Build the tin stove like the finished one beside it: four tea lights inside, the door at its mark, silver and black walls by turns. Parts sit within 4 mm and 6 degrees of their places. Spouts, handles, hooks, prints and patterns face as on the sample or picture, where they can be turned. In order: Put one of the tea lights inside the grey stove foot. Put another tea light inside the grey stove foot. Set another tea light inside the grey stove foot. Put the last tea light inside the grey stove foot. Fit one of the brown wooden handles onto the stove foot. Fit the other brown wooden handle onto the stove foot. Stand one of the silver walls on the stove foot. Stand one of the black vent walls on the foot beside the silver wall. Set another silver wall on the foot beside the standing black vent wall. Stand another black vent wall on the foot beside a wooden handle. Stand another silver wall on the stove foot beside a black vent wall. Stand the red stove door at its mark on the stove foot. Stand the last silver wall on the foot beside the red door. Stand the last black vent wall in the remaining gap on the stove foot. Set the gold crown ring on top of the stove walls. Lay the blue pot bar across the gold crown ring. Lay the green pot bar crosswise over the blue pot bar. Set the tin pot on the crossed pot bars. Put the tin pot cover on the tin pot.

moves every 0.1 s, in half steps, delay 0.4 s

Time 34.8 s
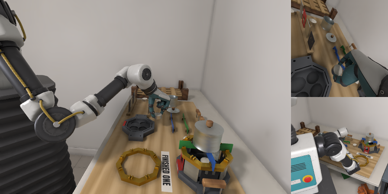C520 R512576400501600500581500558020t515523624i515571625m506545562r490542556l478542551e434555339

hold
R499500502
hold
hold
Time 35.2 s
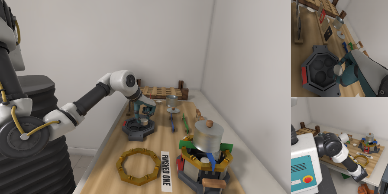C520 R498581395501600499576500565020t515523624i515571625m506545562r490542556l478542551e425555326

hold
hold
R502498504
hold
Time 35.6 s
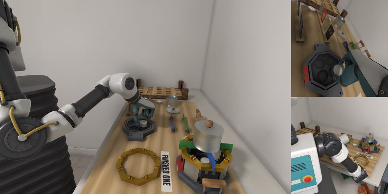C520 R498582395500600499576500565020t515523624i515571625m506545562r490542556l478542551e424555326

hold
hold
R496512502
R494524501
R494530501
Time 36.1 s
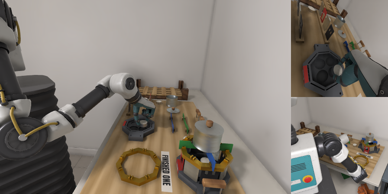C520 R498582395500600499576500565020t515523624i515571625m506545562r490542556l478542551e424555326

R497526500
hold
R499506502
hold
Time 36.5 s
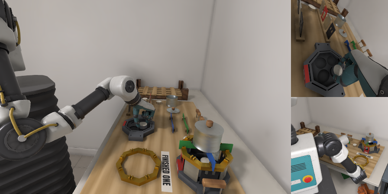C520 R498586395500600499576500565020t515523624i515571625m506545562r490542556l478542551e423556327

hold
hold
Rt501506499i501494499
R499498502t500499500i500499500
Rt500498500i500502500
